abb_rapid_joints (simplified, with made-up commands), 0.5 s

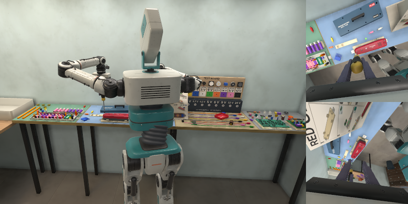R joints 74 38 -62 115 -82 70 -17, 400 18 242, 0 68 -73, -100 0 0, 44. L joints 120 59 -109 107 107 -93 20, 425 295 229, 0 0 -100, -44 -90 0, 35. Torso joints 381. Base. Camera -1049 264 712, 91 -23 -35, -24 -97 2
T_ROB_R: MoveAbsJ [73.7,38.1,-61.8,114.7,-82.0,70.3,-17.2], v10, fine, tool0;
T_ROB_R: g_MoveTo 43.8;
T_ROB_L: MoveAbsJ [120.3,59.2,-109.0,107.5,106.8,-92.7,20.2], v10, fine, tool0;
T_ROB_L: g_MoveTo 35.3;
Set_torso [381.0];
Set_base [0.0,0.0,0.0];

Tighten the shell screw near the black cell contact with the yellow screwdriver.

T_ROB_R: MoveAbsJ [73.7,38.2,-61.7,114.8,-82.0,70.3,-17.2], v10, fine, tool0;
T_ROB_L: MoveAbsJ [123.2,58.1,-112.3,107.8,108.1,-91.1,68.2], v30, fine, tool0;
T_ROB_L: g_MoveTo 1.4;
